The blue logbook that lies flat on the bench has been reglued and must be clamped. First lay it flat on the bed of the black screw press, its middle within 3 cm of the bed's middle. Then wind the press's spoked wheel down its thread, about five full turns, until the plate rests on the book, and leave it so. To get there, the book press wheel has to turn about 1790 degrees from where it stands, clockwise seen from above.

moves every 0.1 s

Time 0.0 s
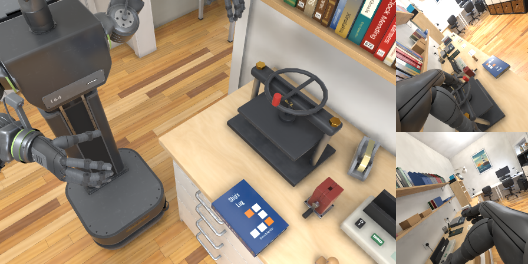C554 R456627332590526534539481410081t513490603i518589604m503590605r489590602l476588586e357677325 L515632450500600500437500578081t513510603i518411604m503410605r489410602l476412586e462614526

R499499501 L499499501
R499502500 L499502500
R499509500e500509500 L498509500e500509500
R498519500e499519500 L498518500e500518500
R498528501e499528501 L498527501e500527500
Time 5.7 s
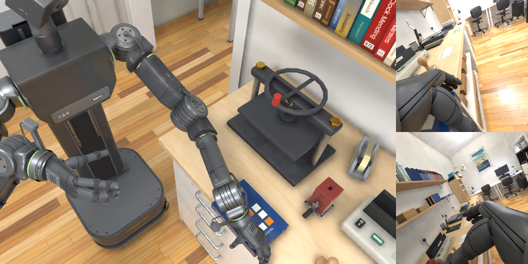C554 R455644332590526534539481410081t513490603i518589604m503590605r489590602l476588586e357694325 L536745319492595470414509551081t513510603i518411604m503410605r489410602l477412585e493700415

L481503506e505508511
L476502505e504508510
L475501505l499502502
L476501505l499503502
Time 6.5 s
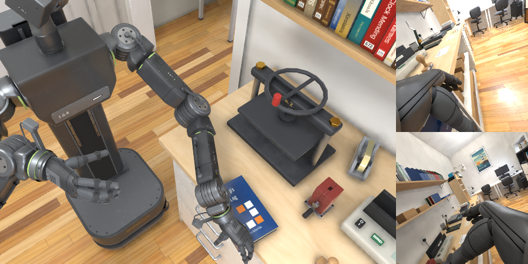C554 R455644332590526534539481410081t513490603i518589604m503590605r489590602l476588586e357694325 L525745321492595470414509551081t513510603i518411604m503410605r489410602l477411585e495705422

Ll498500500
Ll499504503
Ll500506504
L495500503
L486501506
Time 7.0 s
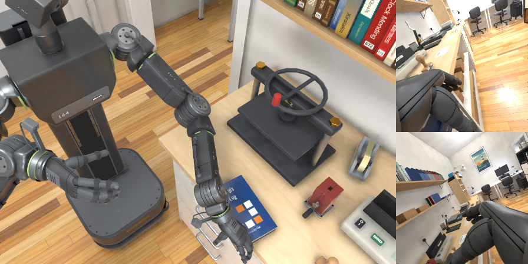C554 R455644332590526534539481410081t513490603i518589604m503590605r489590602l476588586e357694325 L524745321492595470414509551081t513510603i518411604m503410605r489410602l476412585e495705422

L478501508l500505503
L473501510
L472501511
L471501513l499504502
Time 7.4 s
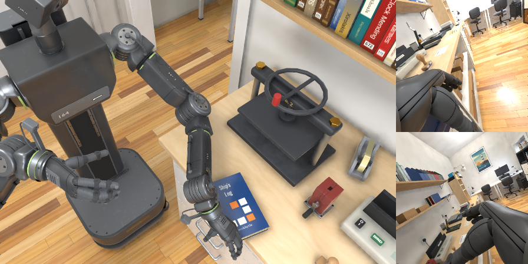C554 R455644332590526534539481410081t513490603i518589604m503590605r489590602l476588586e357694325 L516745324493595470414509551081t513510603i518411604m503410605r489410602l477413586e495708425

L472501514
L472501515
L473501515
L473501516
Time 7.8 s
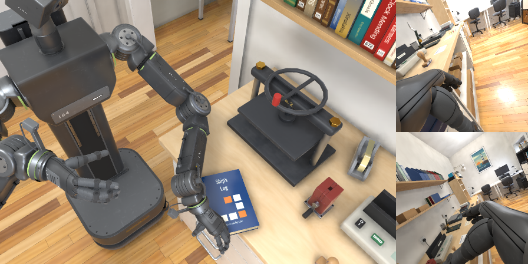C554 R455644332590526534539481410081t513490603i518589604m503590605r489590602l476588586e357694325 L507745328493595470414509551081t513510603i518411604m503410605r489410602l477414586e495712429

L478501515
hold
Ll498502501
hold
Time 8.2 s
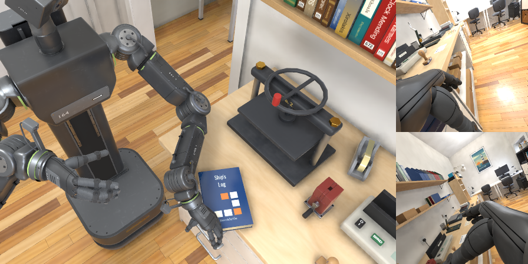C554 R455644332590526534539481410081t513490603i518589604m503590605r489590602l476588586e357694325 L503745331492595470414509551081t513511603i518411604m503410605r489410602l477413586e495714432

L498501502
Le502497499
hold
Ll499503501
Ll499504502
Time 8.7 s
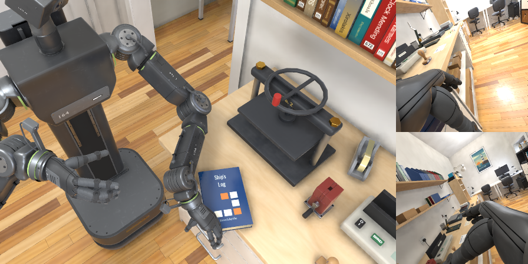C554 R455644332590526534539481410081t513490603i518589604m503590605r489590602l476588586e357694325 L503745331492595470414509551081t513511603i518411604m503410605r489410602l477413586e496713432

L500499501
R499495501e500496500 L500495501l499506503e499496499
R499487502e500488500 L500487502l499505502e499488499
R499477502e501478500 L500477502l499506502e499479499
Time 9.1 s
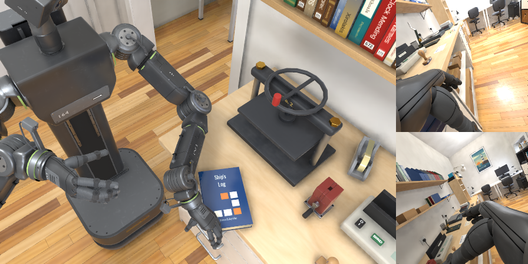C554 R455643332590526534539481410081t513490603i518589604m503590605r489590602l476588586e357693325 L503744331492595470414509551081t513511603i518411604m503410605r489410602l477417588e496712432

R500468502e502471499 L500468502l499505502e500472498
R500465502e503468499 L500465501l500496499e500469498
R500466501e502469499 L500466501l500492497e500469498
R500470501e501471500 L500470500e500470498
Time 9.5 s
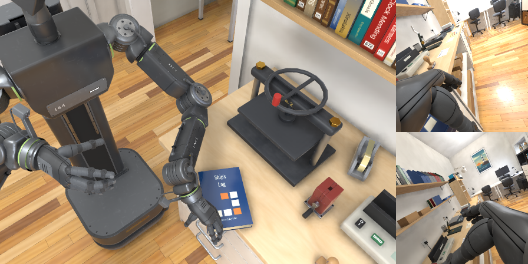C554 R455633332590526534539481410081t513490603i518589604m503590605r489590602l476588586e358683324 L503734331492595470414509550081t513511603i518411604m503410605r489410602l476416588e496703432

R499477501e498476501 L499476501e499473499
R499486502e498485502 Ll501499500e498482499
hold
L500498501l501500500
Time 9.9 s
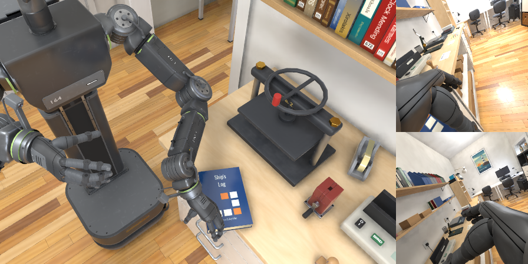C554 R455627332590526534539481410081t513490603i518589604m503590605r489590602l476588586e357677325 L502728331492595470414509551081t513511603i518411604m503410605r489410602l477412586e496696432

R500499501
Ll499499499
hold
hold
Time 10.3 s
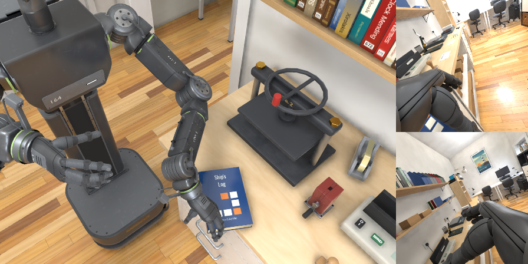C554 R455627332590526534539481410081t513490603i518589604m503590605r489590602l476588586e357677325 L503728331492595470414509551081t513511603i518411604m503410605r489410602l477414587e496696432

L498502509499496494500t500495501i500505501m500506500r500506500l500504502
L496505516497492487500t500489501i500511501m500511500r500511500l500505503
L495508521495489482500t500492502i500505501m500504500r500507500l500502501
L494508523494487480500t500477502i500511502m500507500r500506500l500502501
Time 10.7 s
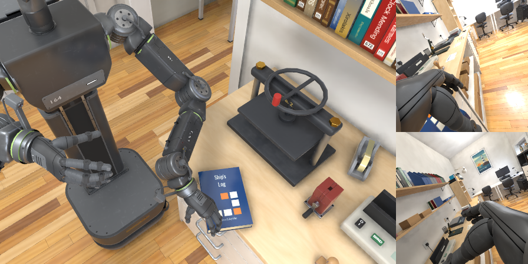C554 R455627332590526534539481410081t513490603i518589604m503590605r489590602l476588586e357677325 L502729335504595468412519544071t513502605i518420606m503419605r490419602l477419589e495699435

L493508522493488479500t500497500i500502500m500503500e470537512
L493509523494487479500t500490500i500506500r500503500l500502501e454549514
L494511524494486479500t501477497i500513500m500507500e445552515
L496512526495486478500t500505499i500499499m500501500e448543515
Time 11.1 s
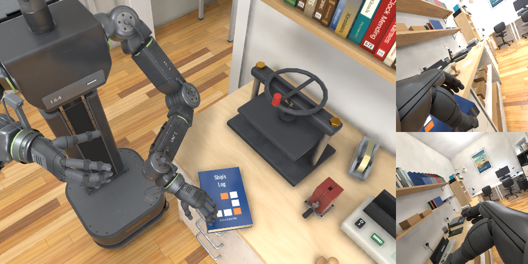C554 R455627332590526534539481410081t513490603i518589604m503590605r489590602l476588586e357677325 L501732341530588463414541530052t513489606i518426606m503422605r490422602l477420590e484712439

L496514526495486478500e454533514
R500499501 L497515526494486478500e459526513
L498517525494486478500e461522511
L498518525494486478500e462518509
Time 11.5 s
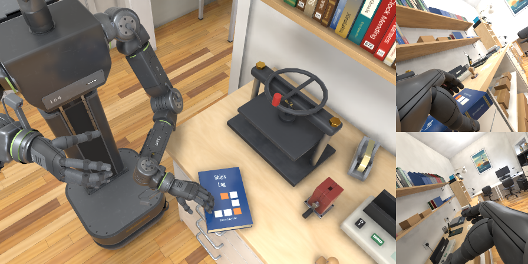C554 R455627332590526534539481410081t513490603i518589604m503590605r489590602l476588586e357677325 L502736350555576465423562514063t513498605i518423605m503422605r490422602l477421590e470721444

L498519525494487478500e462516507
L499520526494487478500e461513504
L499520526495487478500e459511501
L499520525495488479500e459508496
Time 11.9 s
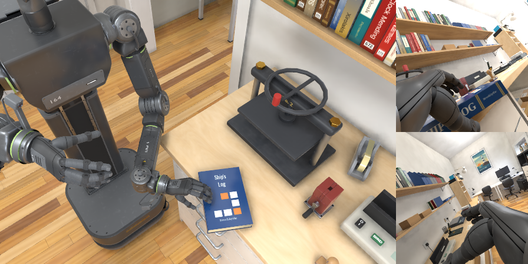C554 R455627332590526534539481410081t513490603i518589604m503590605r489590602l476588586e357677325 L502742358576558470439579499064t513499605i518423605m503422605r490422602l477421590e458726446

L499515518497491485500e469505495
hold
L499503505499498497500
hold
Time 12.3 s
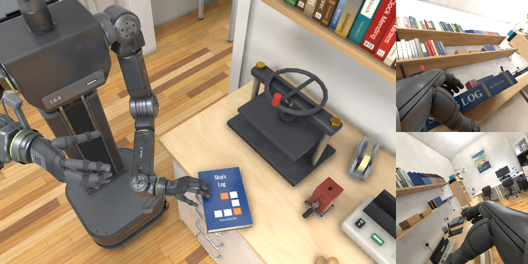C554 R455627332590526534539481410081t513490603i518589604m503590605r489590602l476588586e357677325 L502745362585547475450586493064t513499605i518423605m503422605r490422602l477421590e450728446

hold
hold
L505499501t500499500i500501500m500501500r500501500l500501500
L511499500e500499498
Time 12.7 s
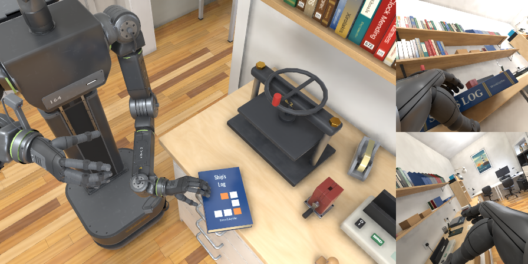C554 R455627332590526534539481410081t513490603i518589604m503590605r489590602l476588586e357677325 L503745362585547475450586492063t513498605i518423605m503423605r490422602l477422590e450728446

L515498500e500499497
L516498501l500501501e500499497
L516498501e503499497
L516498501
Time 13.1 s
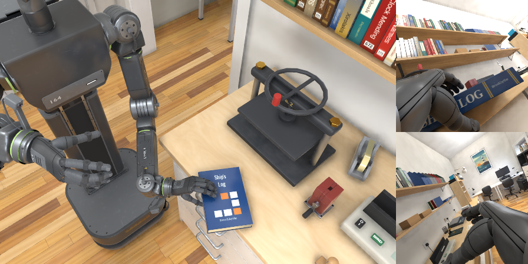C554 R455627332590526534539481410081t513490603i518589604m503590605r489590602l476588586e357677325 L508745362585547475450586492062t513498605i518423605m503423605r490423602l477422591e451727445

L512499501l499500500
hold
hold
Lt500498500i500504500m500503500r500503500l500505501
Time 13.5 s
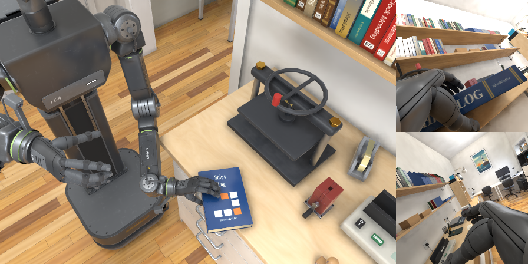C554 R455627332590526534539481410081t513490603i518589604m503590605r489590602l476588586e357677325 L510745362585547475450586492062t513498605i518423605m503423605r490423602l476422591e452727445

Lt500496500i500506500m500505500r500505500l500508501
Lt500496500m500505500r500505500
Lt500496500i500506500m500505500r500505500l500506500
Lt500496500i500505500m500505500r500505500l500505500
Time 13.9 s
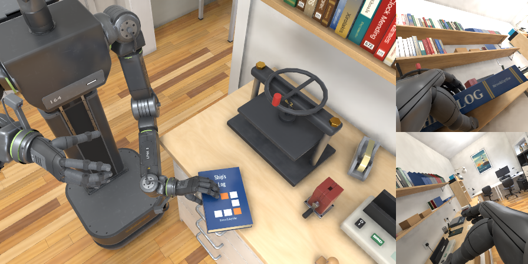C554 R455627332590526534539481410081t513490603i518589604m503590605r489590602l476588586e357677325 L510745362585547475450586492051t513493605i518431605m503429605r490429602l477432592e452727445

Lt500496500i500505500m500505500r500505500l500505500
Lt500496500i500505500m500505500r500505500l500505500
Lt500496500i500505500m500505500r499500500l500505500
Lt500496500i500505500m500500499r500499500l501500500
Lt500496500i500505500m500499500l500499500
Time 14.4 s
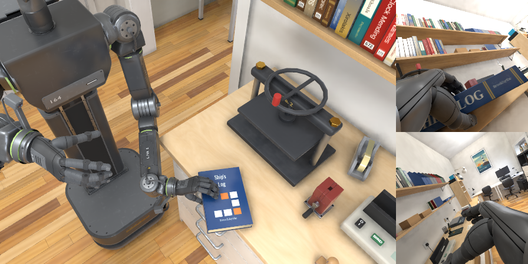C554 R455627332590526534539481410081t513490603i518589604m503590605r489590602l476588586e357677325 L510745362585547475450587493042t513488605i518436605m503433605r489431602l477435592e452727445

Lt500491499m500503499r500501500l500501500
Lt502474494i500514497m500509499r500504500
Lt504459484i499523493m500514497r500506499l500504500
Lt504459482i499526491m500515496r500507499l500505500
L500499501t504462482i499528490m500519494r501508499
